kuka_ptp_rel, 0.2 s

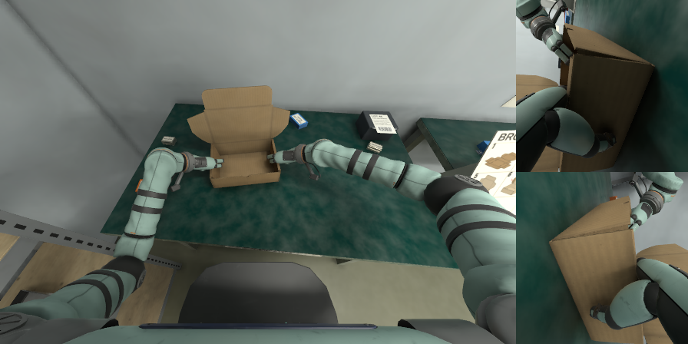R joints 56 47 -66 88 99 -25 -66, 550 -70 807, 53 20 -82, -9 98 18, 3, tips 10 38 103, 18 53 105, 5 55 105. L joints 21 17 -2 101 73 -83 -56, 523 175 807, 55 1 -84, -12 99 -7, 14, tips 12 -37 103, 17 -63 105, 3 -63 104. Torso joints 233. Base. Head 0 49. Camera 136 1 1345, 55 0 -83, 0 -100 0

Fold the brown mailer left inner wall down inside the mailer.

R: PTP_REL {A1 0.05, A2 0.09, A3 -0.14, A4 0.22, A5 -0.38, A6 0.15, A7 0.37}
R: GRIP(0.0)
L: PTP_REL {A1 0.81, A2 0.66, A3 -1.46, A4 1.62, A5 -2.41, A6 -2.30, A7 3.01}
L: GRIP(0.1)
L: SET_thumb({thumb_x 0.1, thumb_y -1.1, thumb_z -0.1})
